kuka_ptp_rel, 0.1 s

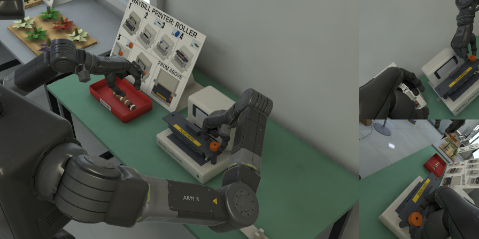R joints 50 32 -39 74 83 -84 -62, 515 -184 124, 0 0 -100, 8 100 0, 15, tips 15 25 124, 15 68 125, 6 43 74, -10 40 66, -22 39 59. L joints 35 35 -34 125 37 -72 27, 462 88 242, 25 -24 -94, -83 44 -34, 30, tips 14 -24 124, 24 -69 125, 6 -69 125, -10 -40 66, -22 -39 60. Torso joints 363. Base. Camera -303 -647 1052, 61 44 -66, 58 -81 -1

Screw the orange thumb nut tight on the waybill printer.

R: PTP_REL {A1 -0.09, A2 0.15, A3 -0.03, A4 0.57, A5 -0.35, A6 0.21, A7 0.73}
R: GRIP(12.9)
R: SET_thumb({thumb_x 0.0, thumb_y -6.4, thumb_z 1.1})
R: SET_index({index_x -1.0, index_y 3.7, index_z 1.1})
R: SET_middle({middle_x 0.0, middle_y 0.9, middle_z 0.2})
